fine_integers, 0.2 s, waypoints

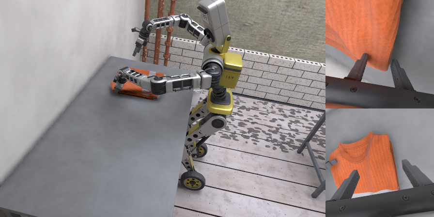R 583 -148 1003, 31 16 -94, -1 -98 -17, 90. L 632 119 857, 37 -36 -85, 1 92 -39, 49. Base. Camera 165 1356 1778, 9 -77 -63, -98 -20 10
58331,-14773,100295,-29332,505,-4645,9045,63163,11896,85749,-961,27083,-5486,4902,0,0,0

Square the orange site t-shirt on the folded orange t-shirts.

58324,-14774,100270,-29335,502,-4643,9045,63133,11473,85934,-969,27092,-5480,4105,-21,0,0
